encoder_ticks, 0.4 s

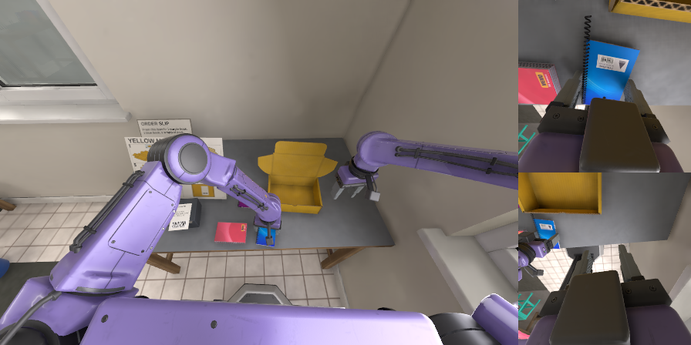R joints 141 54 32 119 -48 -78 58, 443 -268 253, 0 1 -100, 16 -99 -1, 50. L joints 105 -13 33 92 -56 -37 86, 395 -20 20, 0 0 -100, -12 -99 0, 78. Torso joints 824. Base. Camera 126 3 753, 62 2 -79, 4 -100 0
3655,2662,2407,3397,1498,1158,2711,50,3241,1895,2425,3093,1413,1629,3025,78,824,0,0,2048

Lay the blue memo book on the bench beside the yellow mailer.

3655,2662,2407,3397,1498,1158,2712,50,3220,1901,2426,3080,1390,1623,3034,93,824,0,0,2048
